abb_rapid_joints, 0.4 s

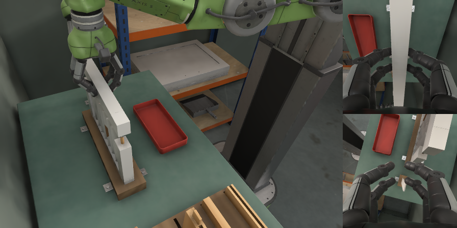R joints 20 13 69 12 81 -141 26, 538 -253 238, -13 48 -87, 97 25 0, 18, tips 18 -17 147, 18 17 146, -18 17 147, -18 -17 147. L joints -25 32 34 41 129 136 -26, 589 -44 249, 0 0 -100, 100 -1 0, 23, tips 18 19 146, 18 -20 145, -18 -20 145, -18 19 145. Torso joints 841. Base. Camera 694 436 613, -40 -60 -69, -86 50 6
T_ROB_R: MoveAbsJ [19.8,13.1,68.7,11.9,80.8,-141.2,25.7], vmax, fine, tool0;
T_ROB_R: g_MoveTo 17.6;
T_ROB_R: Set_thumb [18.4,-16.6,146.7];
T_ROB_R: Set_index [18.4,17.0,146.4];
T_ROB_R: Set_middle [-18.4,17.1,146.8];
T_ROB_R: Set_ring [-18.4,-17.0,146.8];
T_ROB_L: MoveAbsJ [-25.5,31.7,34.2,41.0,129.0,135.7,-26.1], vmax, fine, tool0;
T_ROB_L: g_MoveTo 22.6;
T_ROB_L: Set_thumb [18.4,18.8,145.8];
T_ROB_L: Set_index [18.4,-19.7,145.5];
T_ROB_L: Set_middle [-18.4,-19.6,145.4];
T_ROB_L: Set_ring [-18.4,19.0,145.4];
Set_torso [841.1];
Set_base [0.0,0.0,0.0];

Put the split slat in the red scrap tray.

T_ROB_R: MoveAbsJ [18.2,12.1,69.4,12.3,80.3,-140.1,26.4], vmax, fine, tool0;
T_ROB_R: g_MoveTo 18.1;
T_ROB_R: Set_thumb [18.4,-16.0,146.5];
T_ROB_R: Set_index [18.4,17.4,146.9];
T_ROB_R: Set_middle [-18.4,17.4,146.9];
T_ROB_R: Set_ring [-18.4,-17.4,146.9];
T_ROB_L: MoveAbsJ [-24.0,29.4,36.4,41.7,128.1,137.0,-28.6], vmax, fine, tool0;
T_ROB_L: g_MoveTo 7.5;
T_ROB_L: Set_thumb [18.4,6.6,140.8];
T_ROB_L: Set_index [18.4,-1.3,138.5];
T_ROB_L: Set_middle [-18.4,-1.3,138.5];
T_ROB_L: Set_ring [-18.4,2.9,139.3];
Set_base [0.1,0.0,0.0];
